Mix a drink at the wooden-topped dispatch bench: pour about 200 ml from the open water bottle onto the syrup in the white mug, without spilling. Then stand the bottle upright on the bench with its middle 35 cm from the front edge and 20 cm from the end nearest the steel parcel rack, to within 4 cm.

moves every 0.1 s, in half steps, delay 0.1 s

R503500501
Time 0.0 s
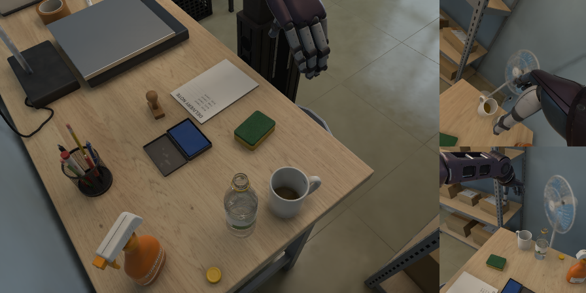C556 R528582349500600500559500419081t513490603i518589604m503590605r489590602l476588586e489530428

R506504489502498495500
R512510473508496488500
R516518452512492477500
R519524437517492469500
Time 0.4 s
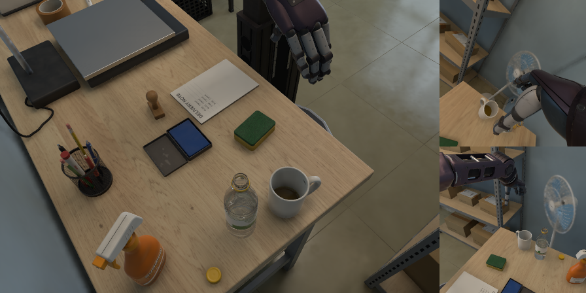C556 R530583345507600504561499421081t513490603i518589604m503590605r489590602l476588586e487534422

R519526427518490460500
R516528421518490451500
R508526423515490444500
R500526428513492438500
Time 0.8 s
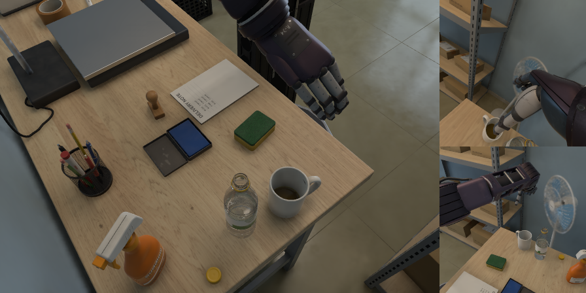C556 R534588331535592517565490424081t513490603i518589604m503590605r489590602l476588586e483552404

R486524436509496435500
R475522446507500430500
R458518459503506427500
R449514472500510424500
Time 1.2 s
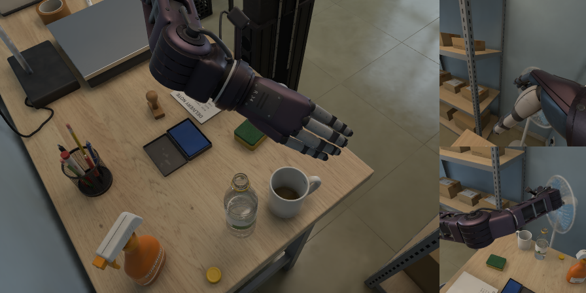C556 R531591321566572523558470424081t513490603i518589604m503590605r489590602l476588586e482569395

R441510484497514427500
R439510496497516436500e490626513
R441510506497518442500
R440510513499520448500
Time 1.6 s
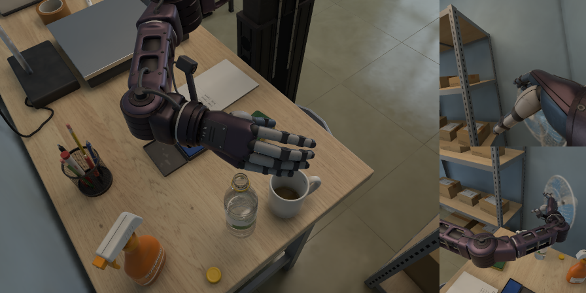C556 R519593318594531513529447420081t513490603i518589604m503590605r489590602l476588586e480597395

R433512520500524450500
R422516527501528452500
R408530535505534452500
R396544542511540454500
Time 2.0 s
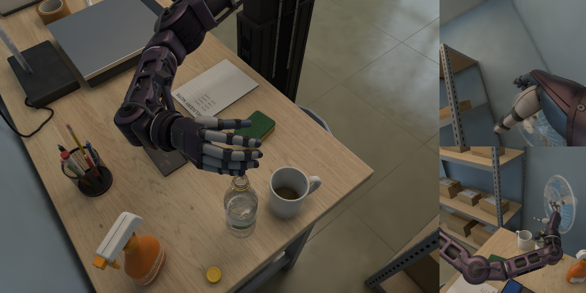C556 R505595321600500496497444417081t513490603i518589604m503590605r489590602l476588586e477615405

R397564544520544465500
R411578540530540478500
R435584530536532493500
R456586519539524505500
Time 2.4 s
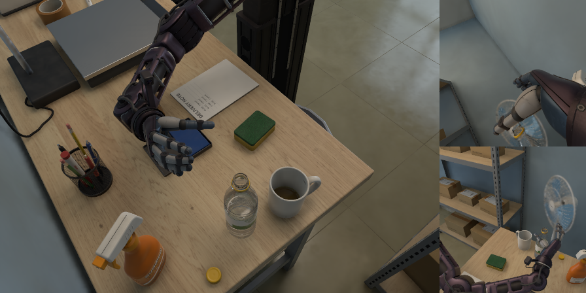C556 R487609327594488469466461414081t513490603i518589604m503590605r489590602l476588586e474625423

R473580507538518512500
R485574500537514515500
R495562498532508513500
R500550496526506510500
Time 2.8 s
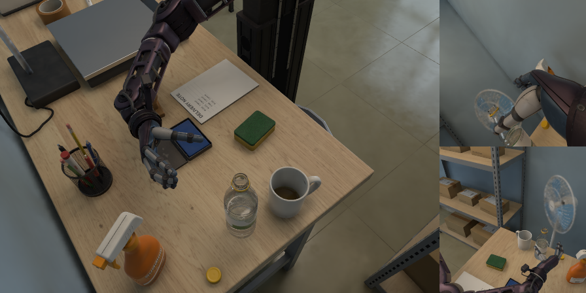C556 R482623328591503458460479411081t513490603i518589604m503590605r489590602l476588586e471622430

R503532497517502508500
R504516498509502505500
hold
hold
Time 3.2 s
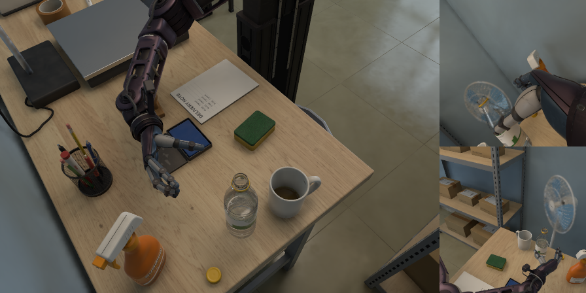C556 R482628327590510457459485410081t513490603i518589604m503590605r489590602l476588586e470620431

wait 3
R506498499
R506496499
hold
R504498500
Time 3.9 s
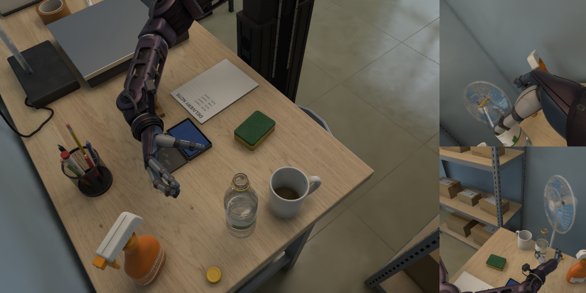C556 R483628327590510457459484410081t513490603i518589604m503590605r489590602l476588586e469620431

hold
hold
R515518494
R529538487
R545560478
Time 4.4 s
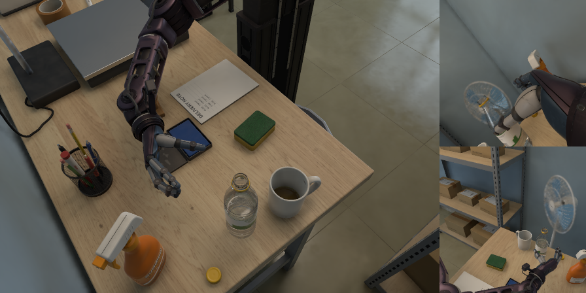C556 R483628327590510457459484410081t513490603i518589604m503590605r489590602l476588586e470620430

R554570475501498502500
R564572471
R569562468e544548466
R568548471e540542472
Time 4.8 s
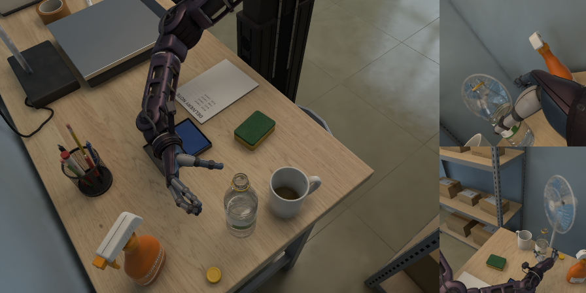C556 R494642322590510458460484410081t513490603i518589604m503590605r489590602l476588586e477630424

R562532473
R551520478
R540510483
R532504488
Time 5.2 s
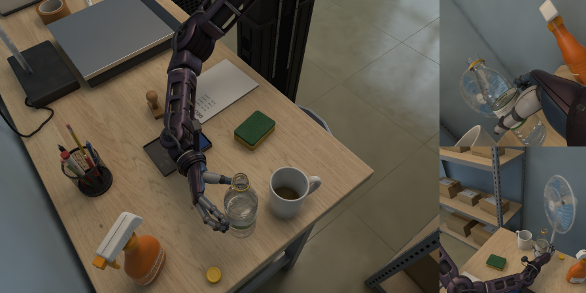C556 R505648317590510458460484410081t513490603i518589604m503590605r489590602l476588586e482635420

R525500492
hold
hold
hold
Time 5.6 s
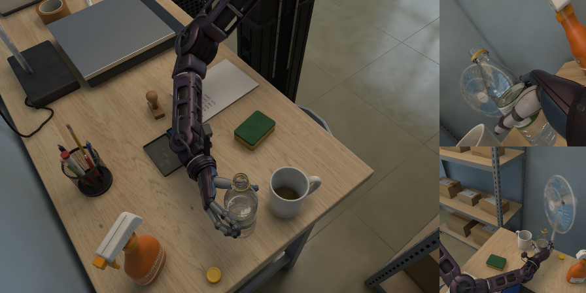C556 R508649315590510458460484410081t513490603i518589604m503590605r489590602l476588586e483635419

hold
hold
hold
hold
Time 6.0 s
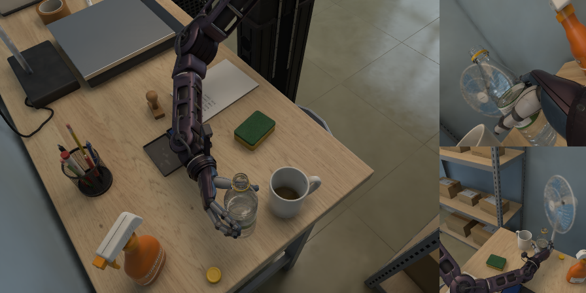C556 R508649315590510458460484410081t513490603i518589604m503590605r489590602l476588586e483635419

hold
Rt500505501m500495500r500495500l500497502
hold
Rt500505501m500495500r500495500l500497502
Rt500506500m500495500r500495500l500496502
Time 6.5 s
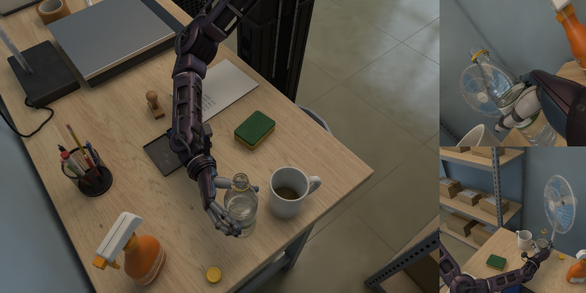C556 R508649315590510458460484410081t513494604i518589604m503585605r490585602l476585587e483635419

Rm500495500r500495500
Rt500505500m500495500r500495500l500497502
Rt500505500m500495500r500495500
Rt500506500m500495500r500495500l501497501
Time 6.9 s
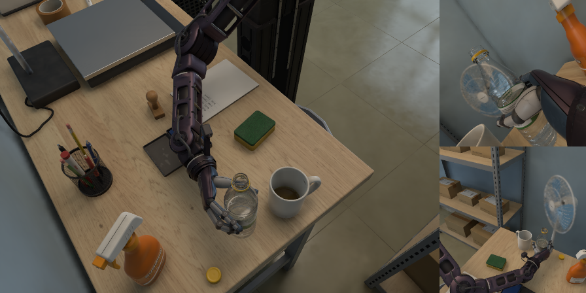C556 R508649315590510458460484410071t513500604i518589604m503579605r490579602l476581589e483635419

Rt500506500m500495500r500495500l500495502
Rt500505500m500495500r500495500l500494501
Rt500505500m500495500r500495500l500495501
Rt499500500m499500500r500499500
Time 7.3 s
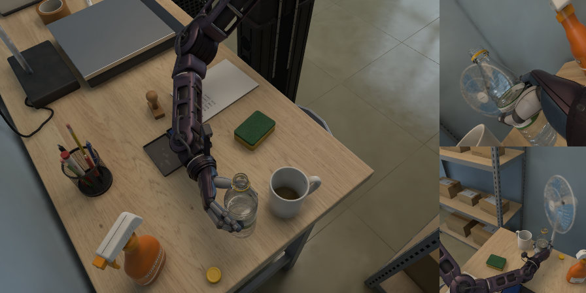C556 R508649315590510458460484410062t513506604i518589604m503574605r490573602l477573592e483635419

Rt501516499i500492503m500496500r500504500l500505499
Rt502532494i499483504m500492499
Rt504543487i499477504m501487498
Rm501486498r500496500
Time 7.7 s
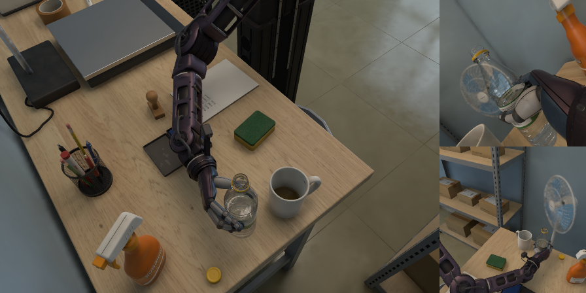C556 R508649315590510458460484410056t513510605i517584606m503573605r490576602l477577591e483635419

R499490503499500503500t503541485i500479502m500484497r500494500l500498501
R493472503496502506500m500485497r500494500
R483462505491504515500t504541485
R473468507487506525500
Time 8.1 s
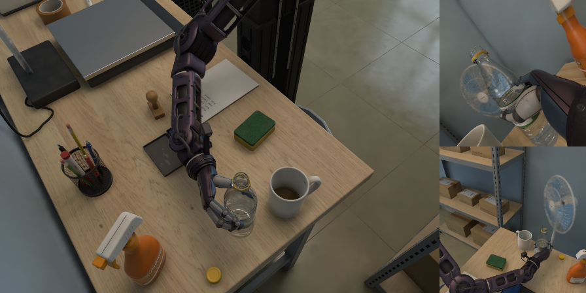C556 R507646315590512457460482410051t512512604i517579607m503572605r489573602l477576592e481634420

R466482508485508535500i500485502m501484497
R465494509484508539500
R466500508483508542500
R468504507483510542500
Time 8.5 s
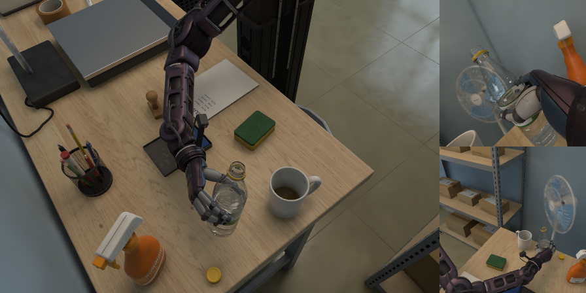C556 R500644316583527452461465414053t513512604i517582606m503572605r489573602l477575592e479632423

R472504506483510542500
R476504506485510541500
R482502503485510541500
R486500504485510541500
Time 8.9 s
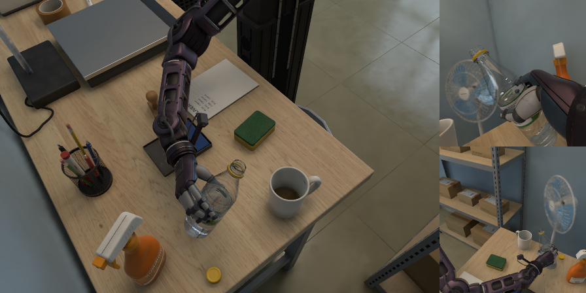C556 R494646317571542443468447421053t513512605i517582606m503572605r489572602l477575592e479633425

R493500503486508543500
R494500502488506544500
R499500503488506544500r500498500
R503500501490506541500
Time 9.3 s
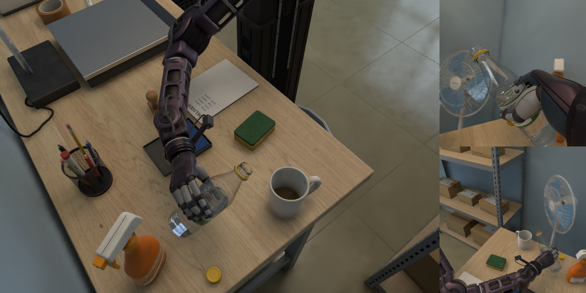C556 R492646317555554436480434428053t514512605i517582606m503572605r489572602l477575592e478633427

R505500502490504537500
R508500503492502532500
R508502503492500527500
R510502502494500522500t502541485
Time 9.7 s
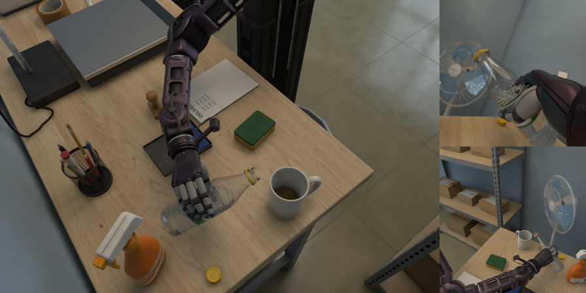C556 R492647317540560431495426433053t514512605i517582606m503572605r489572602l477575592e478634428

R508500503496500517500
hold
hold
hold
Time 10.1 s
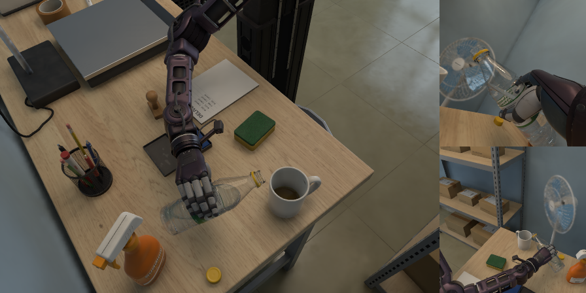C556 R493648317534562430502425434053t514512605i517582606m503572605r489572602l477575592e478634429

R512496503498500510500
R525496507495500519500
R537496510492500527500t501540485i501484502
R540494511491500530500
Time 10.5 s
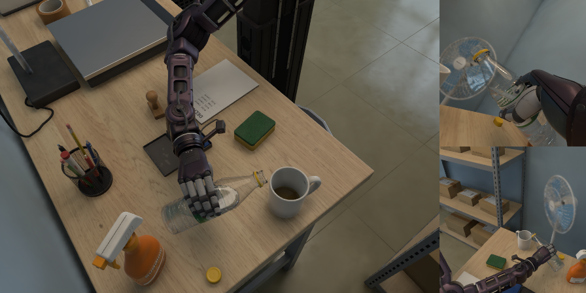C556 R495648318530563428507424436053t514512605i517582606m503572605r489572602l477575592e478633430

R537490510492500532500
R530486509493498534500t504544482i499476499m500482496r500494499l500496500
R519486505495498528500
R512486503495498519500
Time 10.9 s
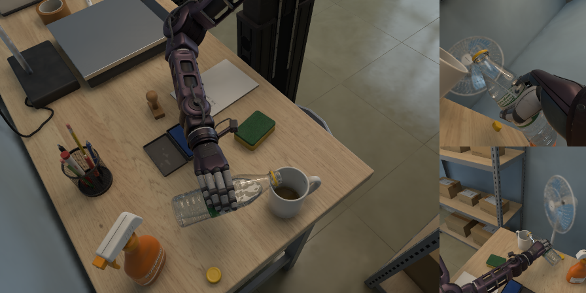C556 R500646319517564425523424440050t513512604i517577606m503572605r489572602l477572592e474629431

R505486502496500515500t504544482i500480499m501481496r500494500l500498500
R503488501497500512500
R503490501498500510500
R503492501499500507500
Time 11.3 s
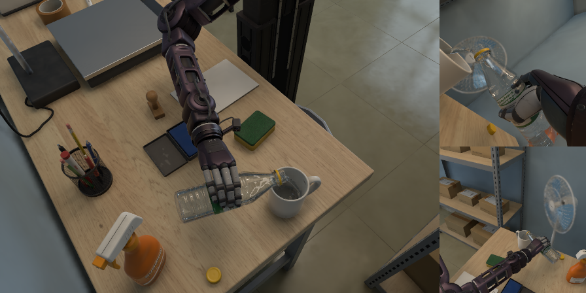C556 R501644319511564424530425442049t515512604i516575606m503571605r489571602l477571592e473626430

R503492501498500505500
R503494501498500505500
R503494503
R503494503500500504500
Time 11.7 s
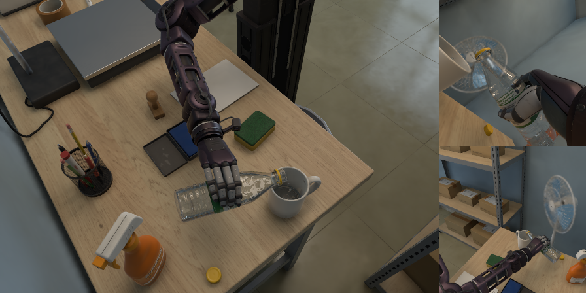C556 R501644319509563423532425443049t516512604i516575606m503571605r489571602l477570592e472625430

R503494501500500504500
R503496501500500504500
R503494501
R503494503500500504500
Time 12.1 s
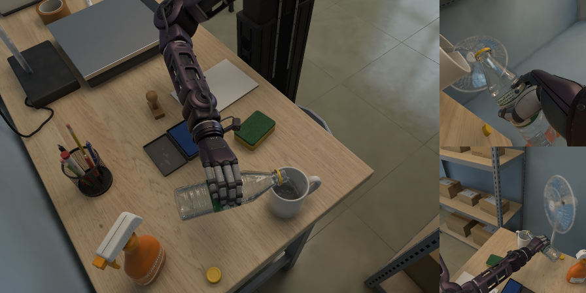C556 R501643319508563423534426443049t516512604i516575606m503571605r489571602l477570592e471623430

hold
R503494503498500505500
R503494501
R503494501
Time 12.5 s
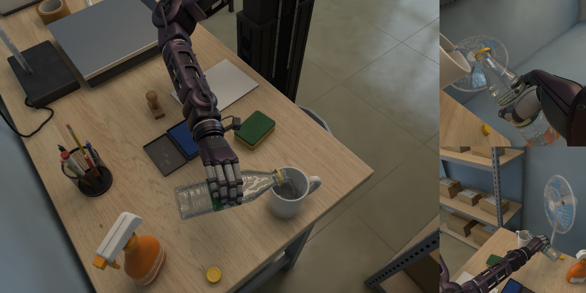C556 R501642319506563422536426443049t516512604i516575606m503571605r489571602l477570592e471622430

R503494501500500504500
hold
R504494500500500504500
R503496501499500503500
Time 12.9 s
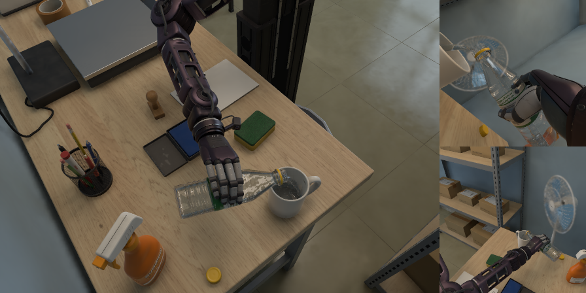C556 R501642319505563422537426443049t516512604i516575606m503571605r489571602l477570592e470621429

R503496501499500503500
hold
hold
hold
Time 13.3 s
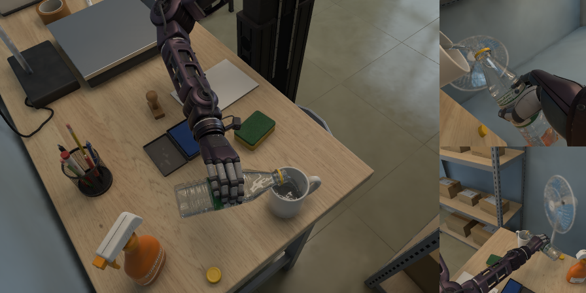C556 R501641319504562422538427444049t516512604i516575606m503571605r489571602l477570592e470621429

hold
R503496503499500503500e497492497
R503494503498500505500
R505494502499500507500
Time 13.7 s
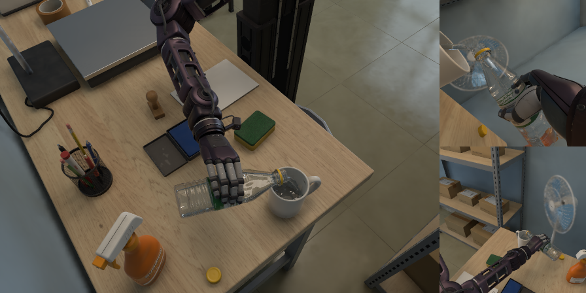C556 R501641319504562422539427444049t516512604i516575606m503571605r489571602l477570592e470620429

R505494502499500507500
hold
R504496500498500505500
hold
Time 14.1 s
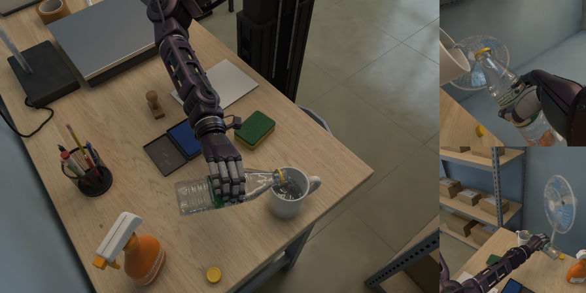C556 R501641320502561421541428445049t515512604i516575606m503571605r489571602l477570592e469618429

R504496500500500504500
R503494503500500504500t502545481i501480499r501494499l500498500
hold
R503494501500500504500
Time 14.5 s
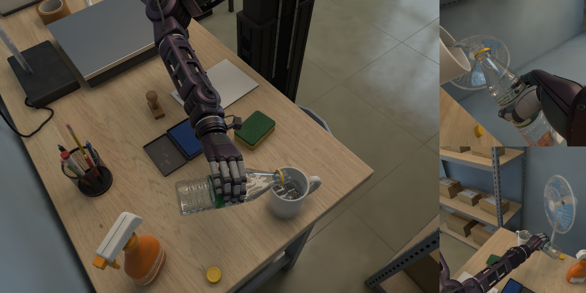C556 R501640320500561421544429445048t515512604i517575606m503571605r490570602l477570592e468616428

R504494500500500504500m500481496l500497500
R504494500498500505500
R505494502
R503496503498500505500
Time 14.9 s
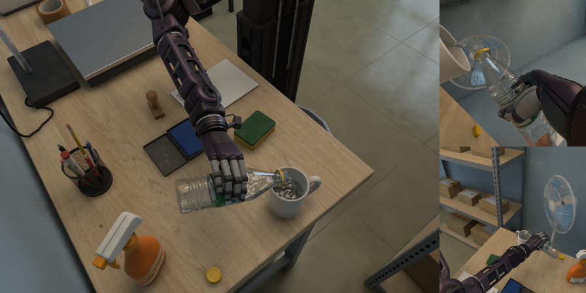C556 R501639319498560420545429446048t516512604i517574606m503571605r490570602l477569591e468615428

R503496503
R503498501500500500500
R502502499502500495500
R499512498504500485500
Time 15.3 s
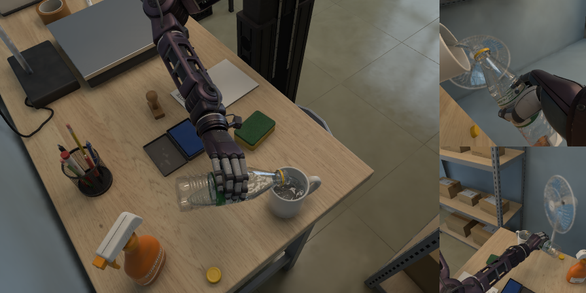C556 R502639320497560420546430446048t516512604i517574606m503571605r490570602l477569591e468615428

R497518499506500478500
R496524500506500473500
R498524501508500473500
R498524501507500475500
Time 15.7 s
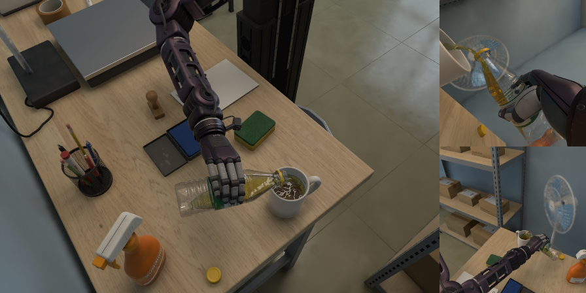C556 R501643319506562422536426443048t516512604i517574606m503571605r490570602l477569591e472624430

R500518500506500478500
hold
R503502501
hold
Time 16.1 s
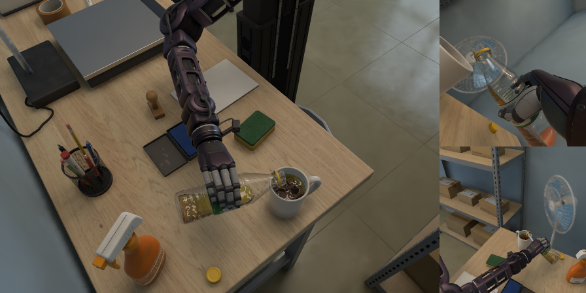C556 R501646319514564424527424441048t516512604i517574606m503571605r490570602l477569591e474629431

hold
hold
hold
hold
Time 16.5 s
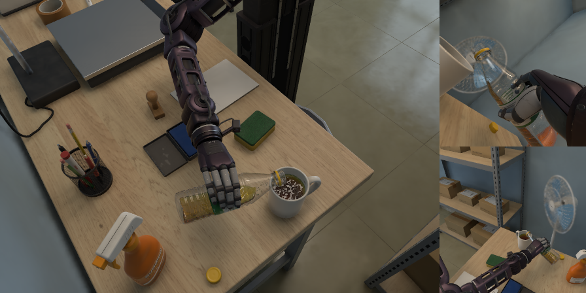C556 R501646319513564424527424441048t516512604i517574606m503571605r490570602l477569591e474629431

hold
hold
hold
hold
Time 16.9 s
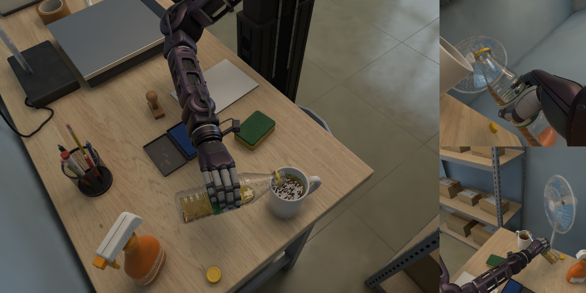C556 R501646319513564424527424441048t516512604i517574606m503571605r490570602l477569591e474629431

hold
hold
hold
hold
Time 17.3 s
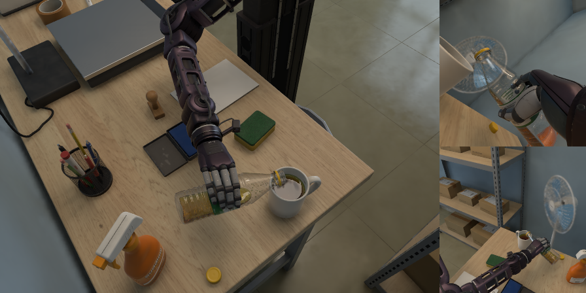C556 R501646319513564424527424441048t516512604i517574606m503571605r490570602l477569591e474629431

hold
hold
hold
hold
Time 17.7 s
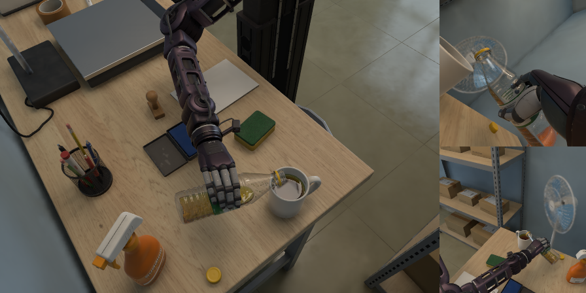C556 R501646319513564424527424441048t516512604i517574606m503571605r490570602l477569591e474629431

hold
R500494500502500490500
R498492501504502479500
R494488502506502469500
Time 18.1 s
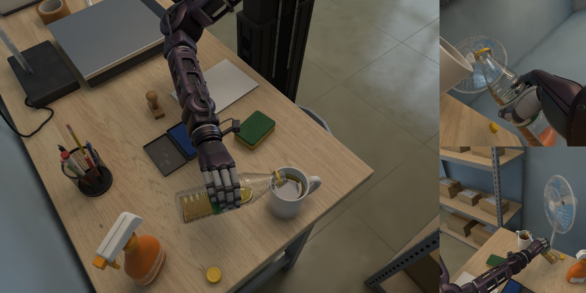C556 R501646319515564425525424440048t516512604i517574606m503571605r490570602l477569591e475629431

R491490504508504464500
R490490507509504459500
R488492507508506457500
R489494511508508457500
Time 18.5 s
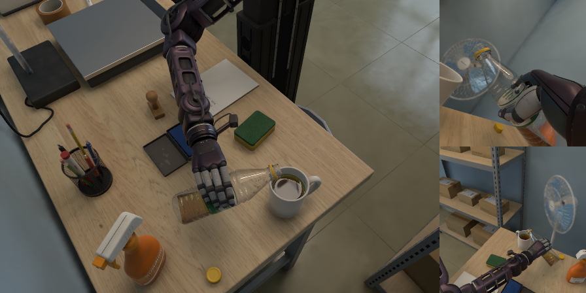C556 R499644320529562427505423436048t516512604i517574606m503571605r490570602l477569591e475630432

R489496511508508457500
R488496514508510457500
R487496514505512456500
R487496516503514457500
